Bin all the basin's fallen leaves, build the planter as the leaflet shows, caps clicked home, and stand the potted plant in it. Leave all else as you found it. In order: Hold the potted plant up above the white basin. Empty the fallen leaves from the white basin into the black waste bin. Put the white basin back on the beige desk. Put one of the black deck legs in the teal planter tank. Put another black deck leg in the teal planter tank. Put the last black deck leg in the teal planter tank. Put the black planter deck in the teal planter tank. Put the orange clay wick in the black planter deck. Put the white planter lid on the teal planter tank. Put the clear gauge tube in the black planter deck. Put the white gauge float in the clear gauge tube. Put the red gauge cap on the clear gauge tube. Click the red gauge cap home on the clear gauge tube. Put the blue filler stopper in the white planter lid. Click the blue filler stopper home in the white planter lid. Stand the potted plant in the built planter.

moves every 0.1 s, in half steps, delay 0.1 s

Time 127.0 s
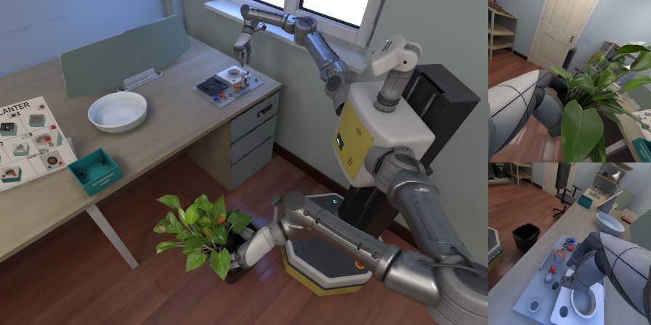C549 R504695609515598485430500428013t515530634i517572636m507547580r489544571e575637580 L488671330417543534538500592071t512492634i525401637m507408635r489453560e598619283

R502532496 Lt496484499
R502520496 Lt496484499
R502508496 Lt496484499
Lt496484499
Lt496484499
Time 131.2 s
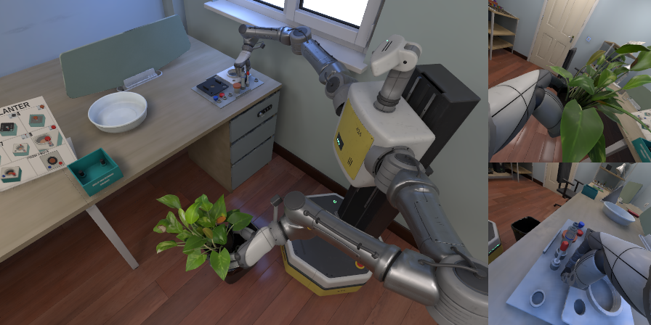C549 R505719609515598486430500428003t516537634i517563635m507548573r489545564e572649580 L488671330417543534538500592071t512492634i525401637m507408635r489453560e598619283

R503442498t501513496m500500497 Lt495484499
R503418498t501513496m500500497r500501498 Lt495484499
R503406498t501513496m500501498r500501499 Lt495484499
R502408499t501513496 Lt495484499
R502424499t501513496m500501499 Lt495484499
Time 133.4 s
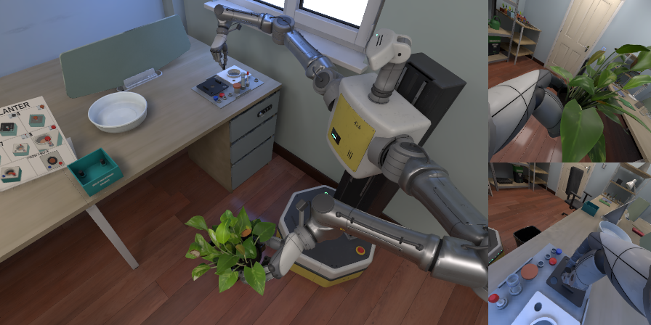C549 R471691597518598489446500416003t516537634i517563635m507549568r489547560e549638582 L508671320412543518520500598071t512492634i525401637m507408635r489453560e622619294

Rt501513496 Lt494484499 B499459574
Rt501513496 Lt494484499 B499457578
Rt501513496 Lt494484499 B500455582
Rt501513496 Lt494484499 B500454584
Rt501513496 Lt494484498 B500453584
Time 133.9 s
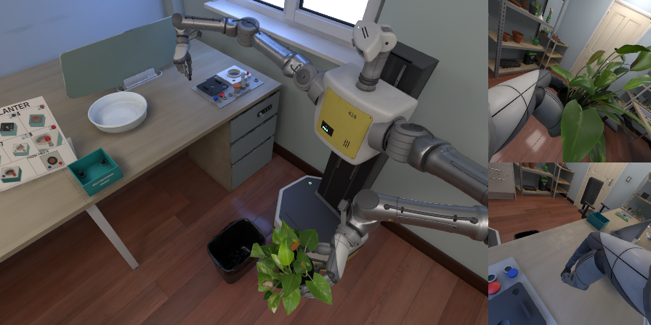C549 R423691564520598495474500403003t516537634i517563635m507549568r489547560e499638572 L544671312411543489488500599071t512492634i525401637m507408635r489453560e663619325

Rt501513496 Lt494484498 B499453584
Rt501513496 Lt494484498 B499454583
Rt501513496 Lt494484499 B499456581
Rt501513496 Lt494484499 B500457578
Rt501513496 Lt494484499 B500460572
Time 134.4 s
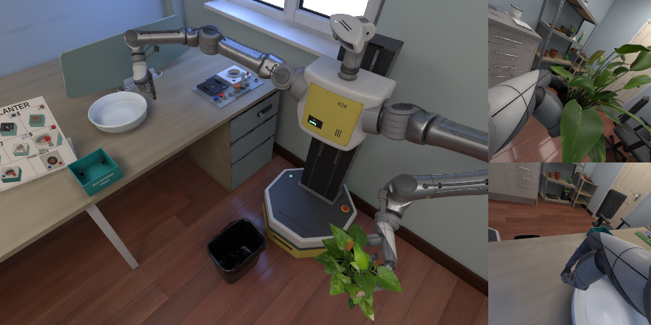C549 R392691524521598501501500400003t516537634i517563635m507549568r489547560e466638556 L577671315417543466462500592071t512492634i525401637m507408635r489453560e686619355

Rt501513496 Lt494484499 B499462567
Rt501513496 Lt494484499 B499466561
Rt501513496 Lt494484499 B499470554
Rt501513496 Lt494484498 B499475546
Rt501513496 Lt494484498 B499479538
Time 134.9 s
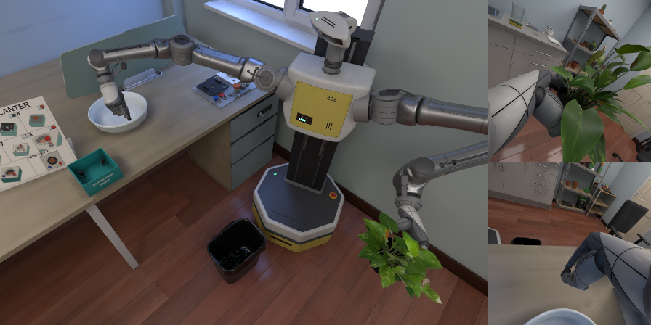C549 R374691486520598505524500403003t516537634i517563635m507549568r489547560e438637532 L601671323427543448442500581071t512492634i525401637m507408635r489453560e699619389

Rt501513496 Lt494484498 B499484529
Rt501513496 Lt494484499 B499489520
Rt501513496 Lt494484499 B500495510
Rt501513496 Lt494484499
Rt501513496 Lt494484499
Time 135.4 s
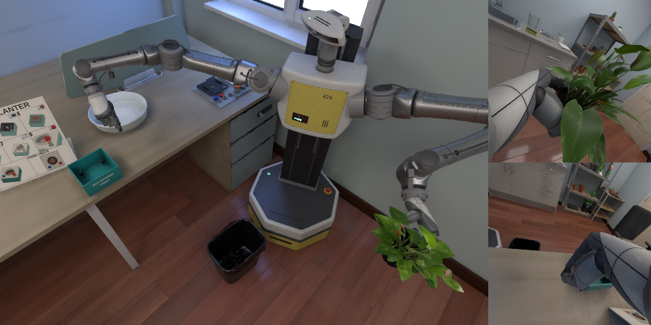C549 R370691471520598507531500405003t516537634i517563635m507549568r489547560e429637521 L610671327431543442436500577071t512492634i525401637m507408635r489453560e702619403

Rt501513496 Lt494484499
Rt501513496 Lt494484499
Rt501513496 Lt494484498
Rt501513496 Lt494484498
Rt501513496 Lt494484498
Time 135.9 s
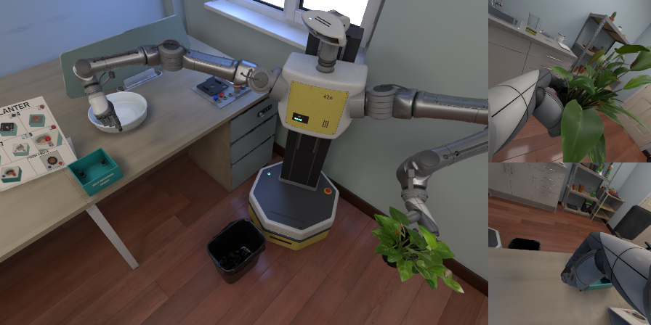C549 R370691471520598507531500405003t516537634i517563635m507549568r489547560e429637521 L610671327431543442436500577071t512491634i525401637m507408635r489453560e702619403

Rt501513496 Lt493484499
Rt501513496 Lt493484499
Rt501513496 Lt493484499
R503498499500502500500t501513496 Lt493484499
R500500488500506500500t501513496 Lt493484498
R496502475500512500500t501513496 Lt493484498
R492508457499522502500t501513496 Lt493484498m501514497
R487512445499528502500t501513496 Lt493484499
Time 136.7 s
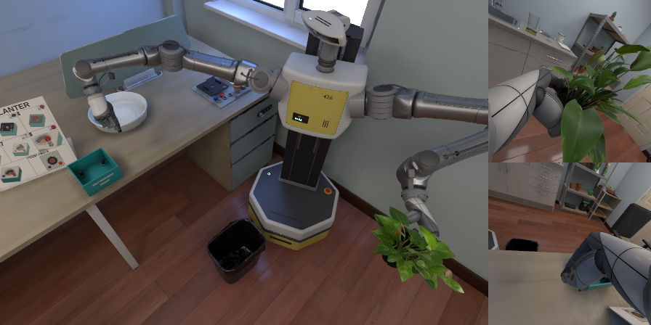C549 R369692469520598506527500404003t516537634i517563635m507549568r489547560e429638520 L610671327431543442436500577071t512492634i525401637m507408635r489453560e702619403

R484512437499534502500t501513496 Lt493484499
R484514430500536500500t501513496 Lt494484499
R484514430499538502500t501513496 Lt494483499m499513498
R483514427499538502500t501513496 Lt494483499
R482514429499538502500t501513496 Lt494484499
